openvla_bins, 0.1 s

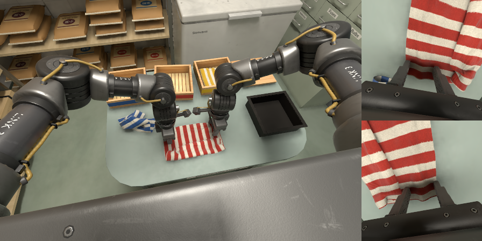R 144 32 749, 0 49 87, -18 -85 49, 53. L -53 66 729, 0 49 87, 18 86 -48, 52. Camera 681, 0 -49 -87

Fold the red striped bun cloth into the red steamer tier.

128 128 128 127 128 128 99 128 128 128 128 128 128 120
